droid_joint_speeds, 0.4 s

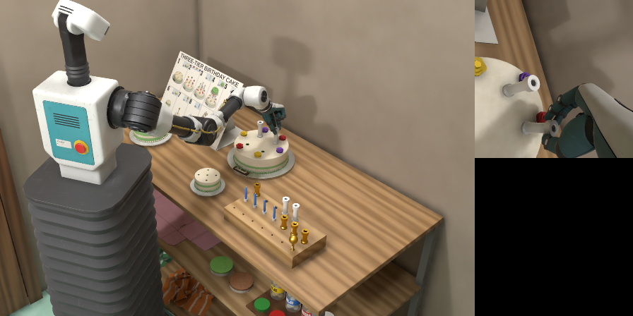R joints 47 13 46 -5 -55 -12, 656 -423 147, -3 -36 -93, 100 0 -3, 18, tips 14 29 124, 24 61 126, 6 62 125, -10 42 60, -21 40 55. Torso joints 446. Base. Camera -1370 -926 1443, 78 26 -57, 31 -95 0

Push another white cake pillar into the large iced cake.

[0.00, 0.00, 0.01, 0.00, -0.01, 0.00, 0.81, -0.001, -0.017, 0.004, 0.001, 0.009, 0.003, 0.000, 0.005, 0.001, 0.000, 0.000, 0.000, 0.000, 0.000, 0.000, 0.000, 0.000, 0.000, 0.000]
